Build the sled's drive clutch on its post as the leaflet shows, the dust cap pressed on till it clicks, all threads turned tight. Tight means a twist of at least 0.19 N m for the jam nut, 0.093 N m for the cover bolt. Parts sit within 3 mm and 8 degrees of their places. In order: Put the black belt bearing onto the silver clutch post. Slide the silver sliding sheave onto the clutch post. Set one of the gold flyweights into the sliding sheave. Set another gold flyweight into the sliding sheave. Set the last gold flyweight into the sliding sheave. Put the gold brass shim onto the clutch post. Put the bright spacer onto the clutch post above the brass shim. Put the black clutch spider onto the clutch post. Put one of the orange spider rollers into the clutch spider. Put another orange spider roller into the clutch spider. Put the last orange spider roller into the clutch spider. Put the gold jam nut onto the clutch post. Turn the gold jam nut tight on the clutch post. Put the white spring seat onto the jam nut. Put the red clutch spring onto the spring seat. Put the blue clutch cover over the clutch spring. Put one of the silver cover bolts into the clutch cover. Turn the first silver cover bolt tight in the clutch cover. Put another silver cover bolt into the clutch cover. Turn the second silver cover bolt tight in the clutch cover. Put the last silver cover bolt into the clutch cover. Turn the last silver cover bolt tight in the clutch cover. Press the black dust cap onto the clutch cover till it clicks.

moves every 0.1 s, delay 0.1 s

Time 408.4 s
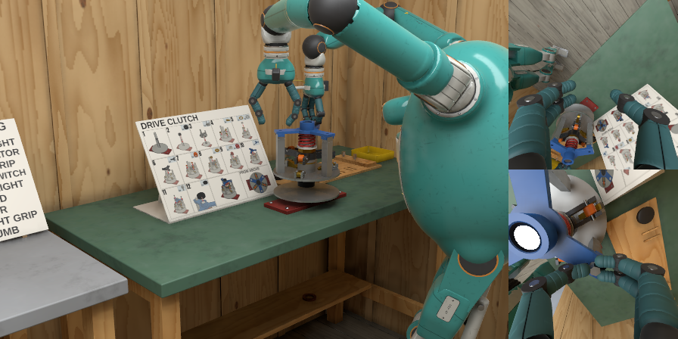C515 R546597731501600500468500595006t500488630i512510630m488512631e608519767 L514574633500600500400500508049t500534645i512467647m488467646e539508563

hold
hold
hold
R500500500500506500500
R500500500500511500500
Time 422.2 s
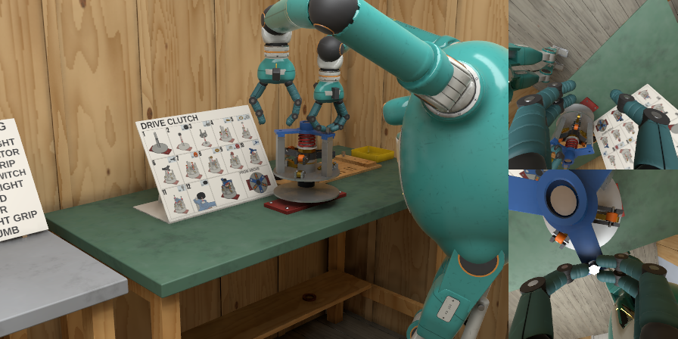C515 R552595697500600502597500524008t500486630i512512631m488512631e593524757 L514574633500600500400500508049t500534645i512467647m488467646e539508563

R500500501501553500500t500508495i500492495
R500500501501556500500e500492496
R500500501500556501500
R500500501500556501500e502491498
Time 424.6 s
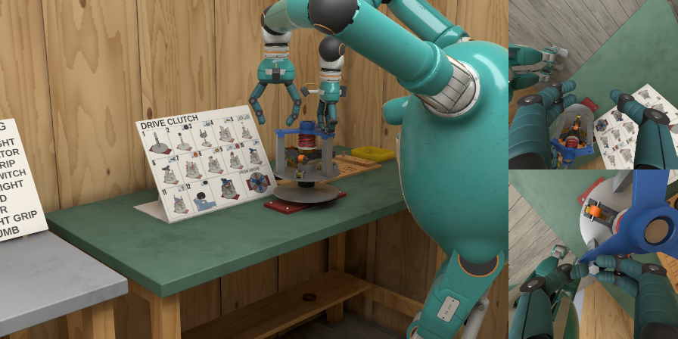C515 R553595697497600500502500600008t500486630i512512631m488512631e599494739 L514574633500600500400500508049t500534645i512467647m488467646e539508563

R499500501501525500500t500499500i500501500m500501500
R500500501501513500500t500498500i500503500m500503500
R500500500500504500500t500497500i500504500m500504500
R500501500t500497500
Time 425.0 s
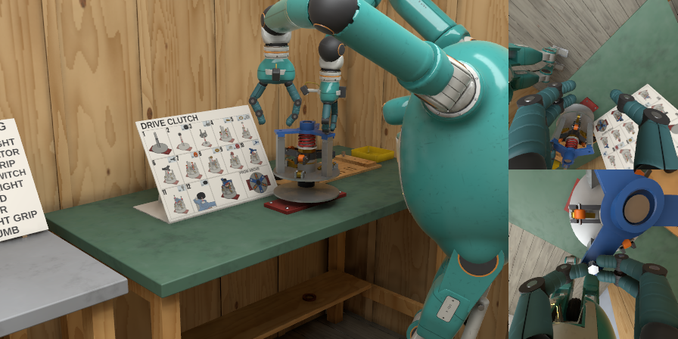C515 R553595697497600501526499597012t500484630i512514631m488514631e599492736 L514574633500600500400500508049t500534645i512467647m488467646e539508563

hold
R500500500500498500500i500502500m500502500
R500499500500490500500
R500499500500480499500
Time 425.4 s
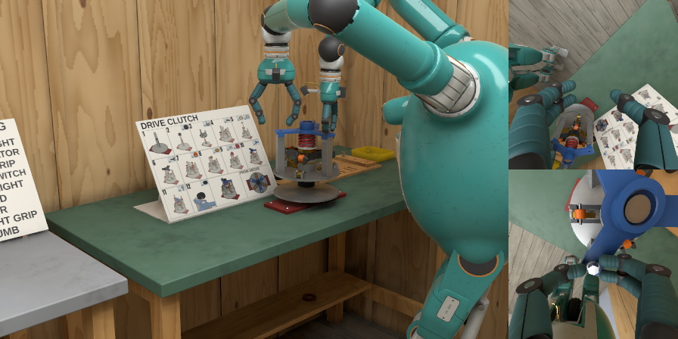C515 R553595697497600501520500598017t500482630i512516631m488516631e599493737 L514574633500600500400500508049t500534645i512467647m488467646e539508563

R500499500500469499500
R500500499499460499500e498511512
R501500499499452498500
R501500500500447498500
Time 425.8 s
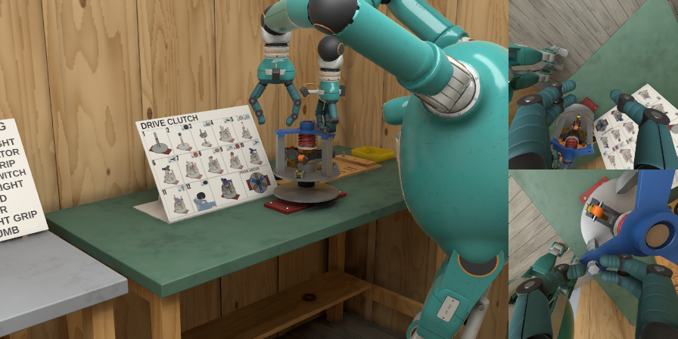C515 R553595697499600500462500593017t500482630i512517631m488517631e598498743 L514574633500600500400500508049t500534645i512467647m488467646e539508563

R500500500500444499500e497514512
R500500501500443499500
R501500501500443499500
R501500501500443500500e499513510
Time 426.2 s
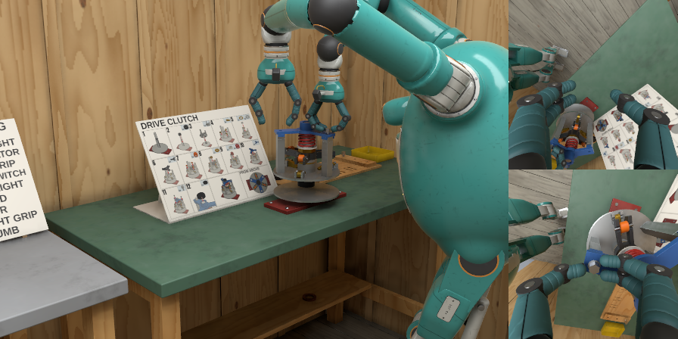C515 R553595697500600500405500532017t500482630i512517631m488517631e597505749 L514574633500600500400500508049t500534645i512467647m488467646e539508563

R500500501500444500500
R500500501500444500500e499511508
R500501501500443499500
R499500501500443499500e498512507
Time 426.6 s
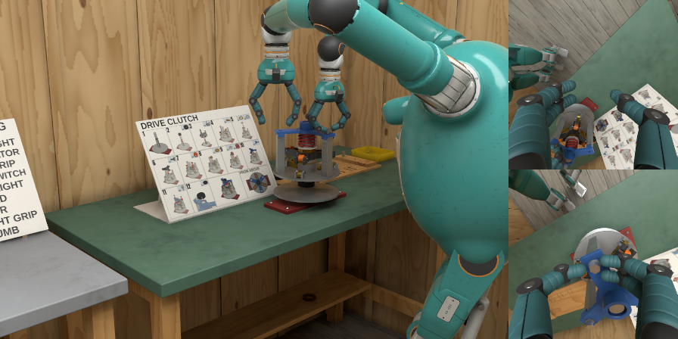C515 R553595698500600500414500449017t500482630i512517631m488517631e596510753 L514574633500600500400500508049t500534645i512467647m488467646e538508563

R499499501499443499500
R499500501499443499500e499511506
R499501500500444500500
R498500499500444500500
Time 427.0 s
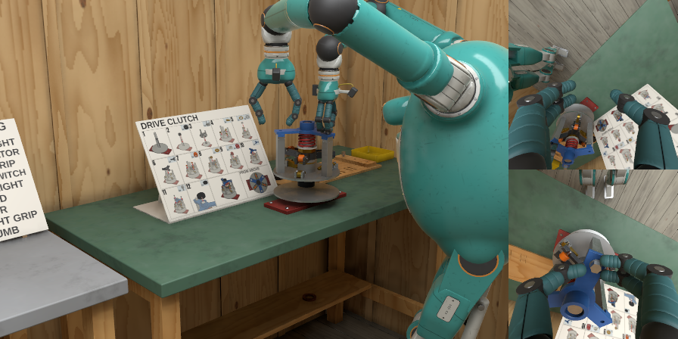C515 R553595698500600500483500402017t500482630i512517631m488517631e596515755 L514574633500600500400500508049t500534645i512467647m488467646e539508563

R499500500500443499500e497510503
R499500500500443499500
R499500499500443500500e498509503
R499501499500443500500
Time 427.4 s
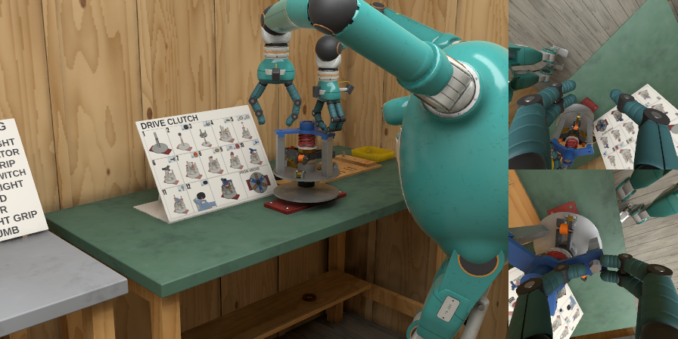C515 R552595698500600500564500423017t500482630i512517631m488517631e595520757 L514574633500600500400500508049t500534645i512467647m488467646e539508563

R499501499500443499500e498508502
R499501499500444499500
R500500499499449500500
R500501499499456500500e499506502
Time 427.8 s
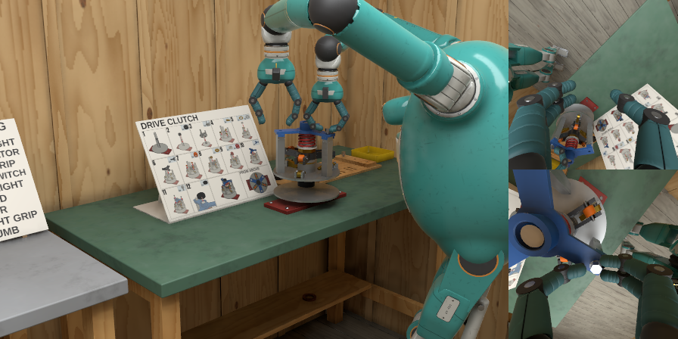C515 R552595697500600500600500495017t500482630i512517631m488517631e594524758 L514574633500600500400500508049t500534645i512467647m488467646e539508563

R500500499500465500500
R500500499500475500500
R500500500500487500500
R500500500500496500500
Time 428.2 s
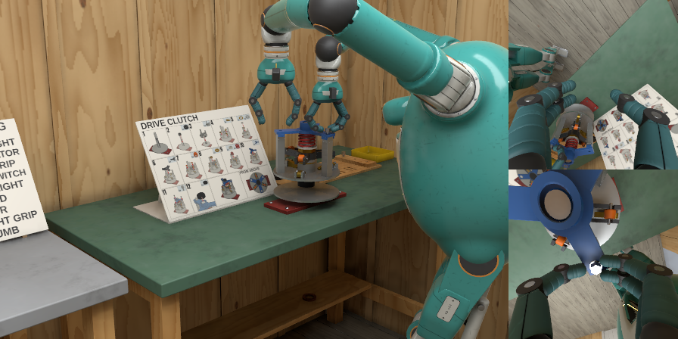C515 R552595697500600500594500533017t500482630i512517631m488517631e593525758 L514574633500600500400500508049t500534645i512467647m488467646e539508563

R500500500
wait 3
R501500501t500505500i500495500m500495500
Rt500506500m500494500
Ri500495500
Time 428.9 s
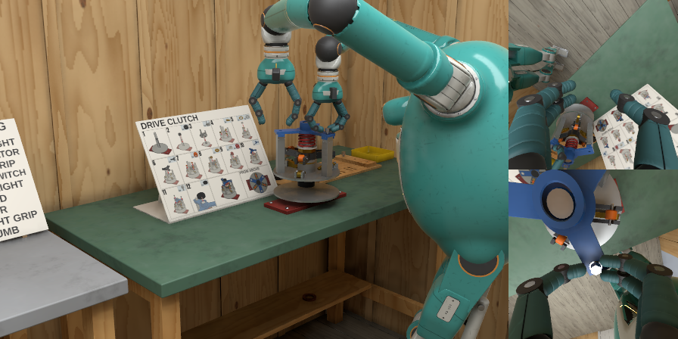C515 R552595697500600500594500534014t500484630i512515631m488515631e594525759 L514574633500600500400500508049t500534645i512467647m488467646e539508563

Rt500504499i500495499m500499499
Rt500499500i500495500
Rt500500498i500498499m500497498
Rt500503497i500497498m500494497
Rt500506496i500495496m500492496
R500499499500502500500
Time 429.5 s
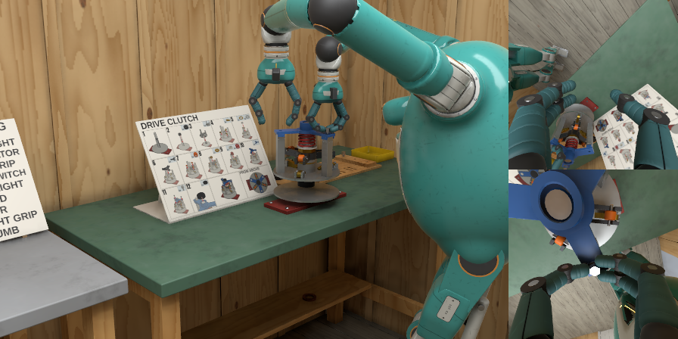C515 R552596698500600500594500534007t500487629i512510631m488512631e594526759 L514574633500600500400500508049t500534645i512467647m488467646e539508563

R500499500500510500500t500507496i500495497
R500499500500520500500m500492496
R500499500500531500500e501493497
R499499500500540500500
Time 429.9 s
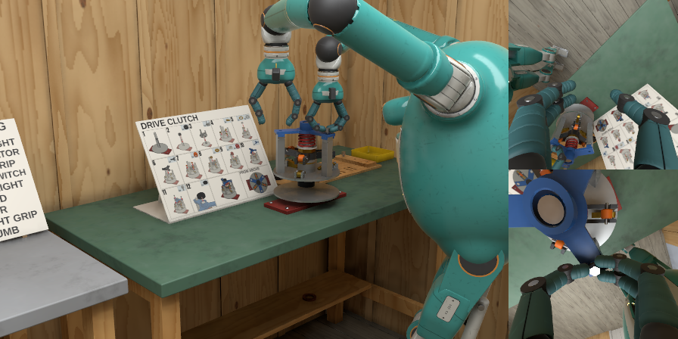C515 R552596698500600500599500512007t500487629i512510630m488512631e594524758 L514574633500600500400500508049t500534645i512467647m488467646e539508563

R500500501501548500500
R500500501501554500500e501491497
R500500501500557501500t500508495i500494497m500490495
R500500501500557501500e502490498
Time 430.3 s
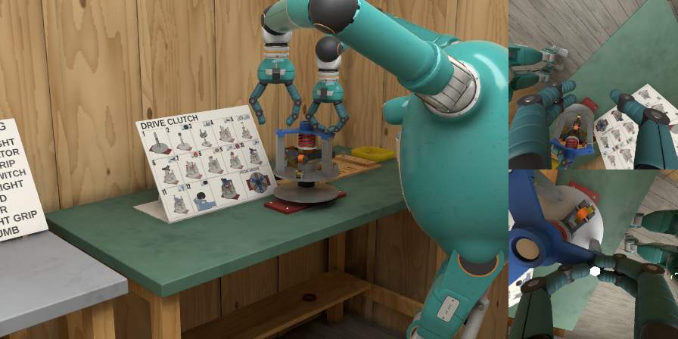C515 R552596698500600500581500441007t500487629i512510631m488512631e595521757 L514574633500600500400500508049t500534645i512467647m488467646e539508563

R500500501500557500500
R500500501500557500500e502489496
R500500501501557500500
R500500501501557500500
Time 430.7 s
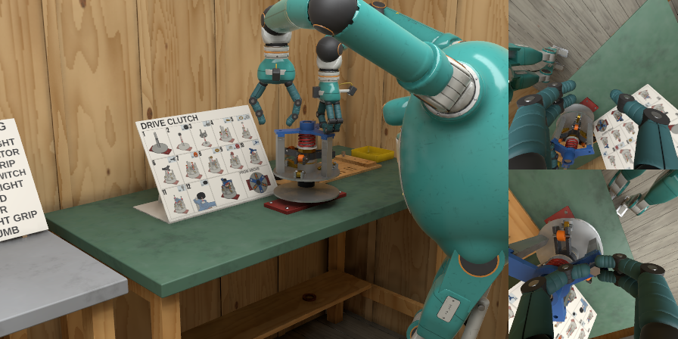C515 R553596698500600500508500400007t500488629i512510631m488513631e595516756 L514574633500600500400500508049t500534645i512467647m488467646e539508563

R500500501500558501500e502489495
R500500502500558501500
R500500502501557500500e502488494
R500500502501557500500
